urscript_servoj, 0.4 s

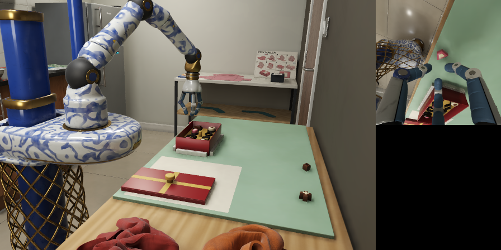R joints -67 42 -8 90 2 53 65, 307 436 80, 2 -8 -100, 100 -10 2, 31, tips 0 -24 147, 21 11 147, -21 12 147. Torso joints 506. Base. Camera 673 -863 424, -27 92 -29, 96 29 2
servoj([-1.1745, 0.7246, -0.1335, 1.5657, 0.0430, 0.9222, 1.1415])
rq_move(199)
set_thumb([0.000, -0.024, 0.147])
set_index([0.021, 0.011, 0.147])
set_middle([-0.021, 0.012, 0.147])
set_torso([0.506])
set_base([0.000, 0.000, 0.0000])

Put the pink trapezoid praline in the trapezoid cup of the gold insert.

servoj([-1.1713, 0.7886, -0.0967, 1.5283, 0.0205, 0.8726, 1.0561])
set_thumb([0.000, -0.023, 0.147])
set_index([0.021, 0.012, 0.147])
